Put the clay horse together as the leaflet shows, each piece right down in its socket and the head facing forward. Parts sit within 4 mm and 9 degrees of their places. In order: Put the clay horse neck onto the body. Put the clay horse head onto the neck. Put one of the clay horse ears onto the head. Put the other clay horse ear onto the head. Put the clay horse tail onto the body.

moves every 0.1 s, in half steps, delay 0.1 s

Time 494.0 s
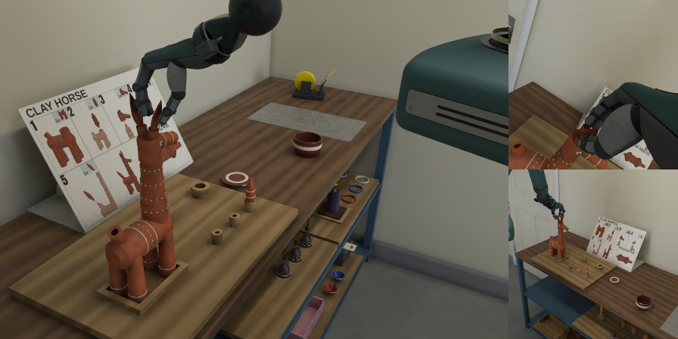C527 R464569441473596493415480549020t515529624i521564625m504565625e536443424

R541450527507502497500t500494500i500507500m500506500
R554480550513502494500t500490500i500510500m500510500
R565508569516504492500
R570522576518504492500
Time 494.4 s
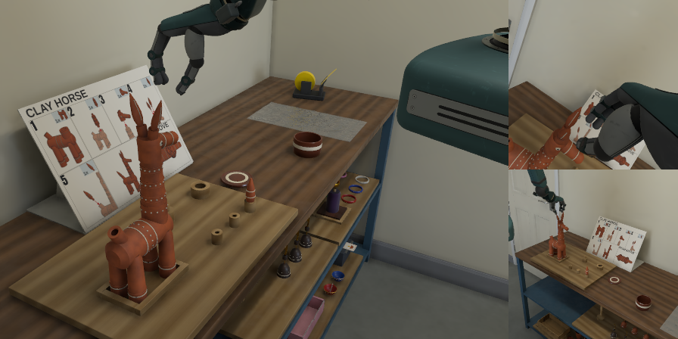C527 R472559447475597499415479548030t515525624i521570625m504570625e547435423

R571528577519504489500
R567536579519504489500
R562548577521502488500
R555564572522498486500
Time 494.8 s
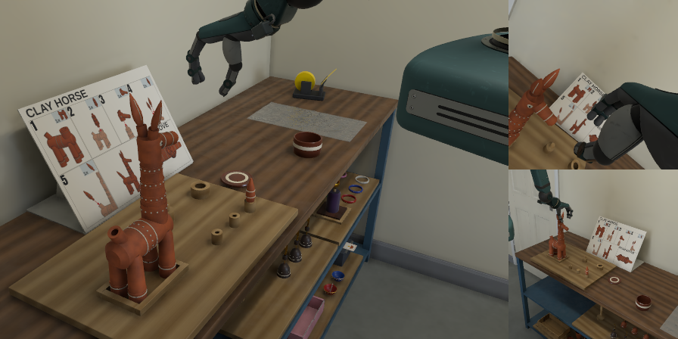C527 R487565463482598512415478547040t515520624i521574625m504575625e548437431

R548576566523494483500
R537586558523490483500
R529592548521488484500
R520600539521486484500
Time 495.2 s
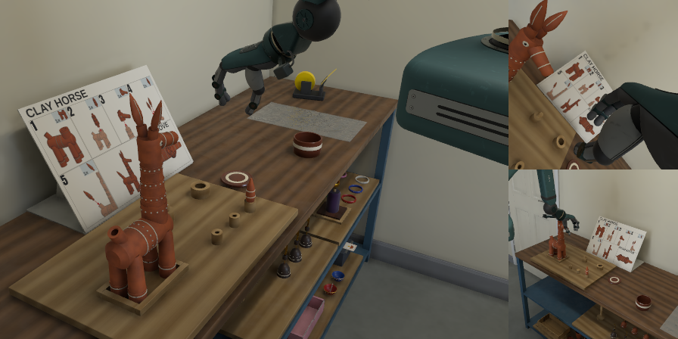C527 R497581477492596528410481540040t515519624i521574625m504575625e542448444

R516604535521484484500
R512606532519484485500
R510606531519484485500
R509604529518482483500
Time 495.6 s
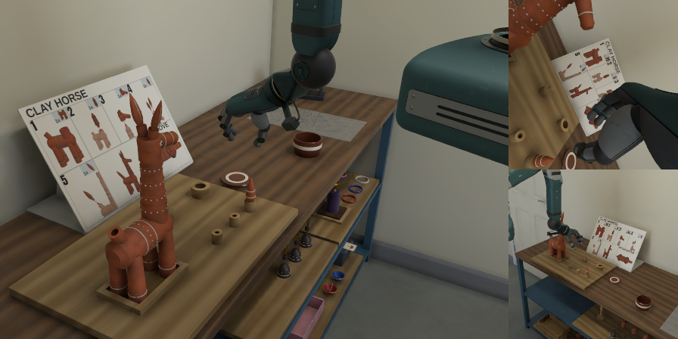C527 R500603485500591541405487527040t515519624i521574625m504575625e533469456

R510604526518482483500
R509598524517484485500
R507584521516486486500
R504550514509490491500
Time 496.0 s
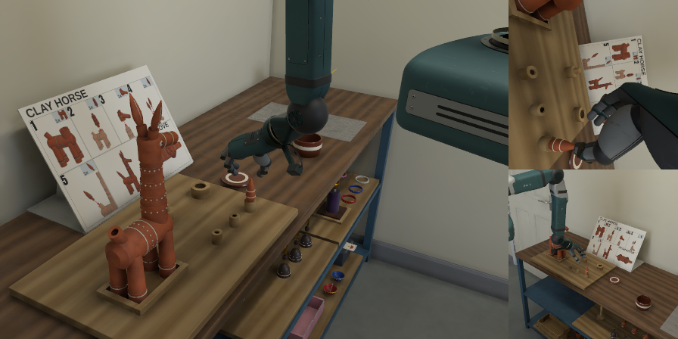C527 R502625492505584553401497514040t515519624i521574625m504575625e530491462

R502516504
hold
hold
R501518513500502500500
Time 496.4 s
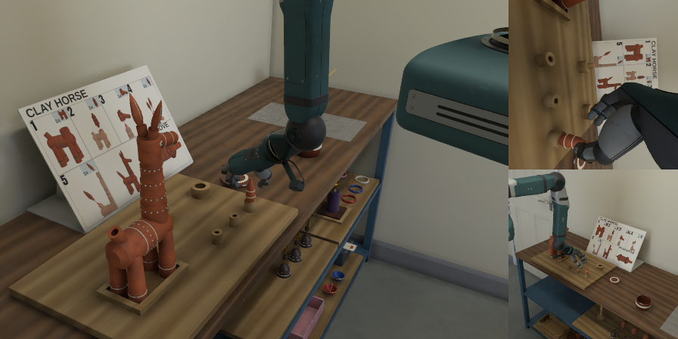C527 R503631494506582557400500510040t515519624i521574625m504575625e530497464

R504538527500504500500
R503540530500506500500
R503534525
R503530521500504500500
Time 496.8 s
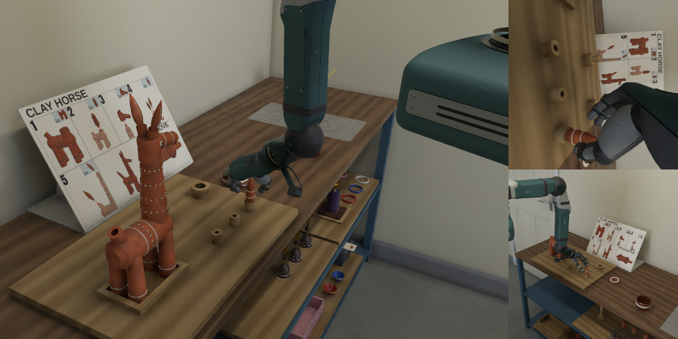C527 R504637498507582557401500512040t515519624i521574625m504575625e531504466

R503524516500504500500
R501512511
hold
hold
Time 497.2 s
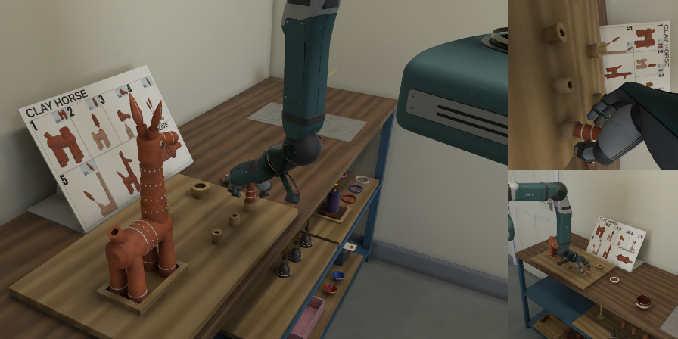C527 R504642502509582557401500515040t515519624i521574625m504575625e532509467

Rt500505500i500496500m500495500
hold
Ri500496500m500495500
Rt500504500i500496500m500495500
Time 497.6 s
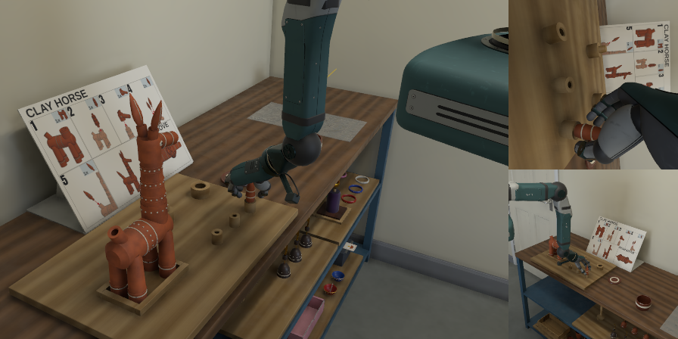C527 R504642502509582557401500515033t515523624i521571625m504571625e532509467

Ri500496500m500495500
Rt500503500i500496500m500495500
Rt500503500i500496500m500495500
Rt500503500i500496500m500495500
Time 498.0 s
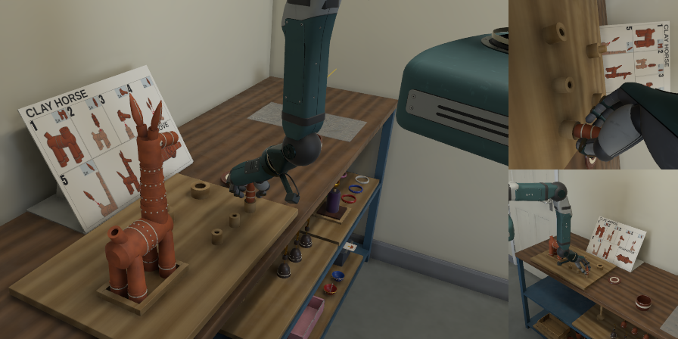C527 R504642502509582557401500515024t515526624i521566625m504565625e532509467

Rt500503500i500496500m500495500
Rt500504500i500496500m500495500
Rt500499500i500501500m500495500
Rt500503499i500499499m500499499
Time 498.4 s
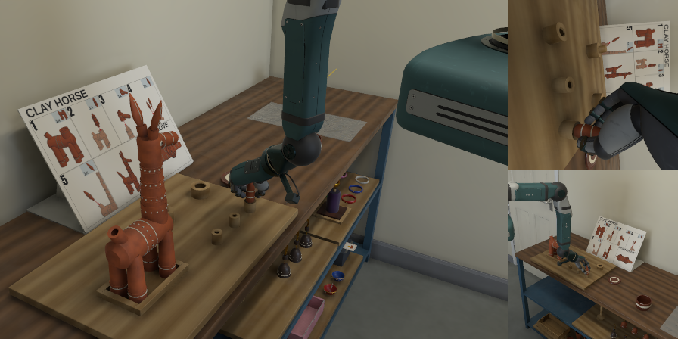C527 R504642502509582557401500515018t515529624i521562625m504560626e532509467

Rt500508498i500496499m500499499
Rt501510498i500494499
Rt500507498i500496499m500498499
Rt501508498i500495498m500497498
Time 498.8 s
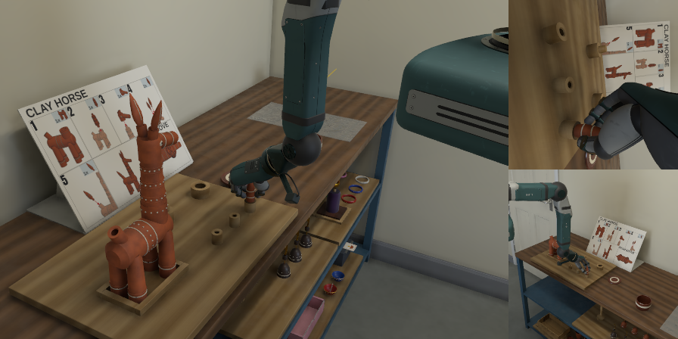C527 R504642502509582557401500515016t515530624i521562625m504560626e532509467

hold
Rt501509498i500494499m501496499
Rt501510498
R500498500
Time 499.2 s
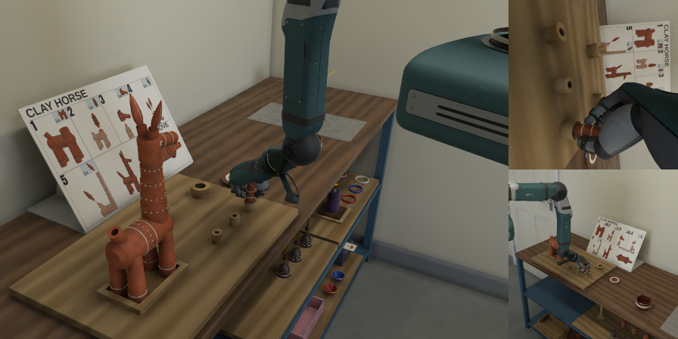C527 R504642502509582557401500515016t515530624i521562625m504559625e532509467

R502480499i499493498m500496498
R500460496t501510497
R499444478501494497500m500495498
R496436458501486493500t501511497
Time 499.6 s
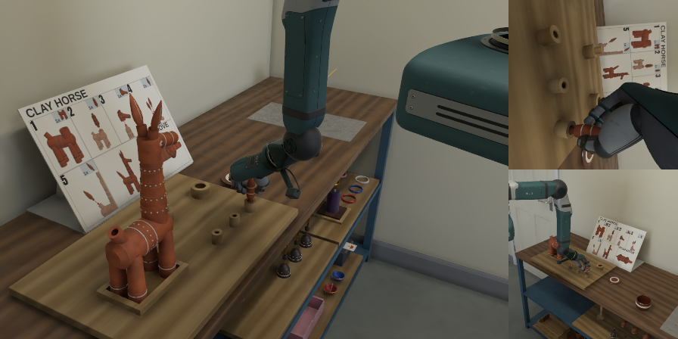C527 R504638501508582557401500514015t516530624i521561625m504559625e532504467

R492436435501480488500t501512497i500492497
R487440418502474486500
R482448407502468486500
R479458402502466486500t501513496
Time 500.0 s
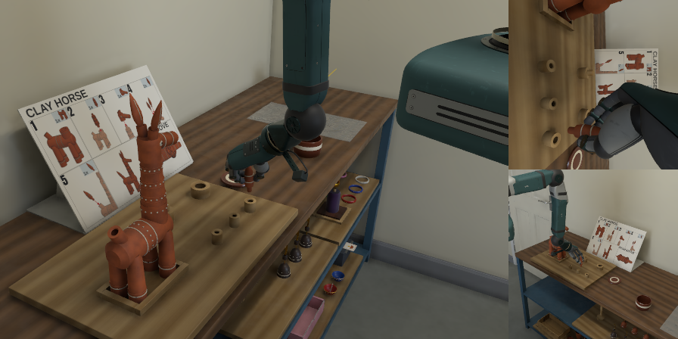C527 R502624488506580559400507500015t515530624i521561625m504559625e528489460

R476466399503464488500
R473470398503462488500
R472472396505462487500
R471472394505460487500
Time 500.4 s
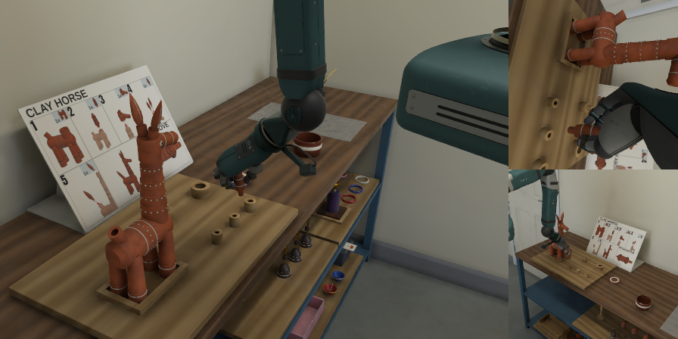C527 R497616468498578562405517475015t516530624i521561625m504559625e522479447

R473472394504460489500
R473472394504460489500
R469474395506460489500
R466474397506460489500
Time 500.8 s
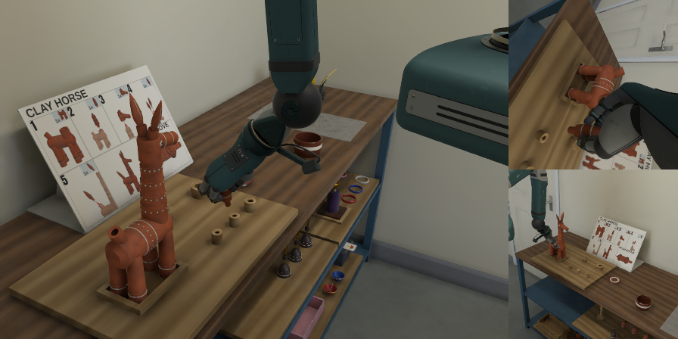C527 R491610446486576563418527450015t516530624i521561625m504559625e517472430

R459474400506460489500
R449474404508460490500
R436476413508462490500
R422480426507468490500
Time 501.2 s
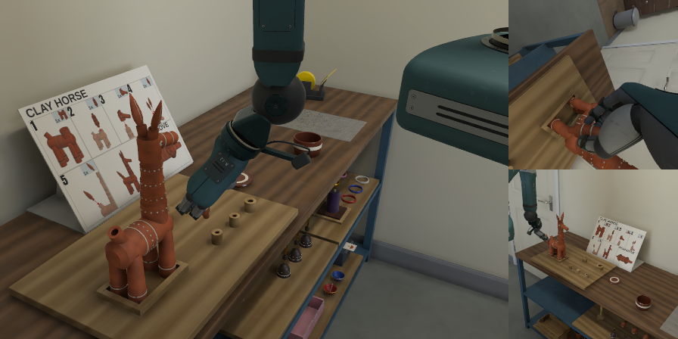C527 R482604425474575561438536430015t516530624i521561625m504559625e517464414

R408486448507476490500
R398492470506482493500
R394498485505488496500
R399504496505492496500
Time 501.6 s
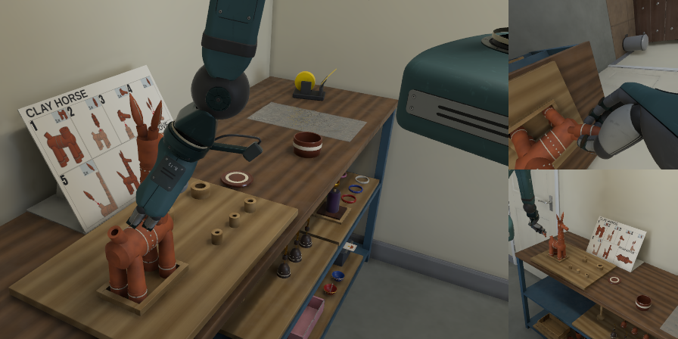C527 R463601414467573560456544422015t516530624i521561625m504559625e517464406

R426518507503494497500
R458532515502498499500
R485526511
hold
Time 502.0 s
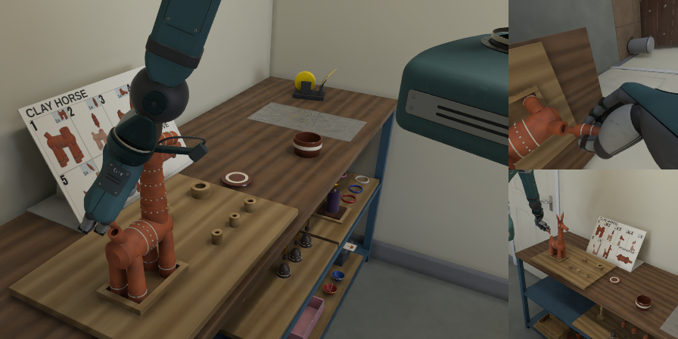C527 R447605416467573560460547421015t516530624i521561625m504559625e513473407

hold
hold
R500500500500500500500
R498502501499502498500
